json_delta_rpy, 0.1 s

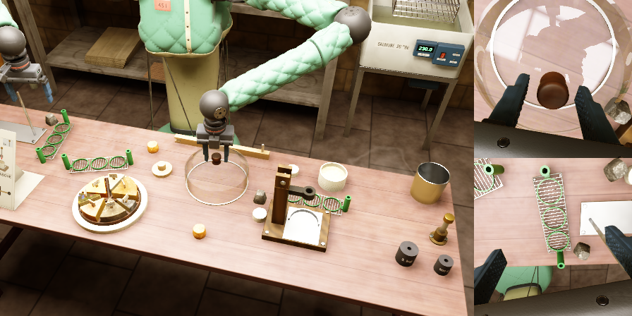R 608 -414 224, 0 0 -100, 0 -100 0, 110. L 739 207 115, 0 0 -100, 2 100 0, 52. Base. Camera 1754 325 1093, -72 -4 -69, -6 100 1

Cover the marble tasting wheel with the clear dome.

{"left": {"position": {"x": 0.0, "y": 0.2, "z": -0.4}, "rotation": {"roll": 0.1, "pitch": -0.4, "yaw": 0.0}, "grip": 0.43}}
